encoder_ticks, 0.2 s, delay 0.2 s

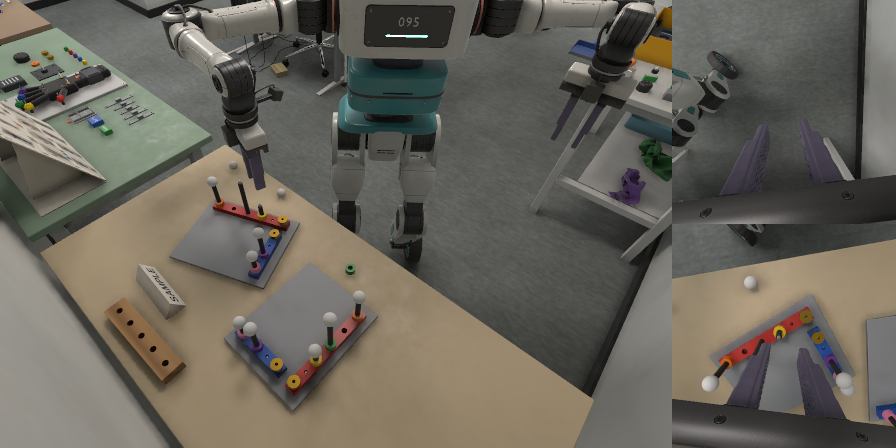R joints 90 69 -86 108 -88 94 -84, 424 -352 176, 0 0 -100, 85 53 0, 35. L joints 98 92 -82 126 -81 103 -2, 309 400 228, 0 0 -100, 60 80 0, 37. Torso joints 347. Base. Camera 1074 -139 804, -63 -2 -77, -3 100 0
3077,2834,1067,3273,1042,3119,1097,35,3161,3093,1117,3479,1131,3221,2025,37,347,0,0,2048

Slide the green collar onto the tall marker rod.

3064,2647,1039,3176,1023,3083,1199,49,3163,3093,1116,3478,1132,3222,2025,37,346,0,0,2048
